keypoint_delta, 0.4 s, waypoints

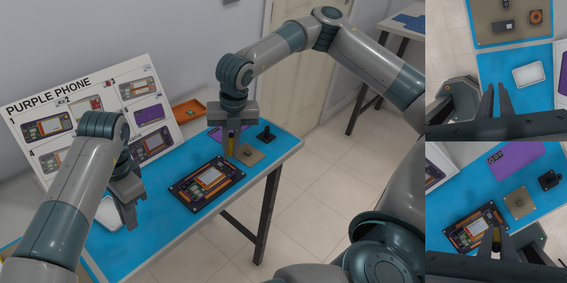R 51 617 656, 0 100 1, 100 0 6, 14. L -184 606 422, 0 100 0, -69 0 73, 13. Base. Camera 1545, 0 66 75, 100 0 0

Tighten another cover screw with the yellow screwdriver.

R501507500524500518478500480 L499500501501500498501500498 B500500500
